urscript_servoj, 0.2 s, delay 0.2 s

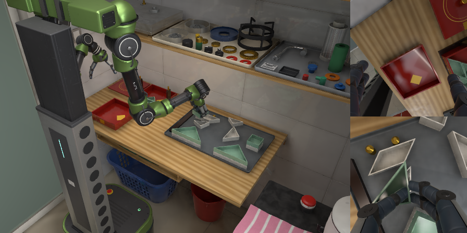R joints 24 3 98 36 -91 80, 521 -357 103, 24 -17 -96, -29 -95 10, 0, tips 0 -7 144, 12 6 146, -12 7 146. L joints 19 -14 143 32 -100 139, 361 255 252, 0 0 -100, 81 -58 0, 126, tips 0 75 145, 12 -74 147, -12 -74 147. Torso joints 723. Base. Camera -796 -1097 1183, 66 47 -59, 57 -82 -1
servoj([0.4234, 0.0567, 1.7150, 0.6299, -1.5946, 1.3986]) # right
rq_move(255) # right
set_thumb([0.000, -0.007, 0.144]) # right
set_index([0.012, 0.006, 0.146]) # right
set_middle([-0.012, 0.007, 0.146]) # right
servoj([0.3286, -0.2529, 2.4936, 0.5615, -1.7529, 2.4331]) # left
rq_move(0) # left
set_thumb([0.000, 0.075, 0.145]) # left
set_index([0.012, -0.074, 0.147]) # left
set_middle([-0.012, -0.074, 0.147]) # left
set_torso([0.723])
set_base([0.000, 0.000, 0.0000])

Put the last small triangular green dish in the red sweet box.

servoj([0.3489, 0.2023, 1.6124, 0.6573, -1.9132, 0.9150]) # right
rq_move(254) # right
set_thumb([0.000, 0.015, 0.130]) # right
set_index([0.012, -0.013, 0.136]) # right
set_middle([-0.012, -0.011, 0.136]) # right
set_base([0.000, 0.000, 0.0001])
